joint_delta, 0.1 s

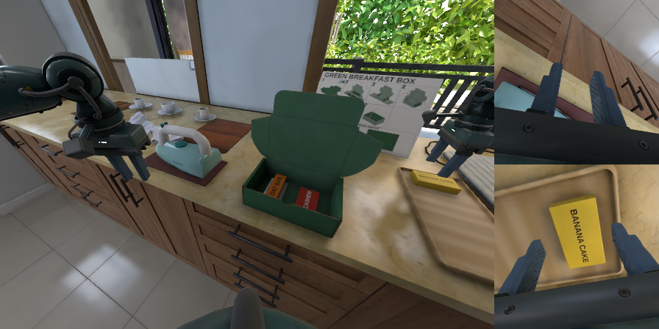R joints 106 56 -102 43 -85 98 -80, 514 -567 976, -1 0 -100, 91 -42 -1, 74. L joints 118 60 -100 112 -75 95 -130, 417 264 1018, 8 0 -100, 2 100 0, 32. Torso joints 322. Base. Head 0 36. Camera 117 0 1266, 81 0 -59, 0 -100 0

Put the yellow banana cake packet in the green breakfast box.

R488509500502501488493497 L500499500500500500501500 B500500500
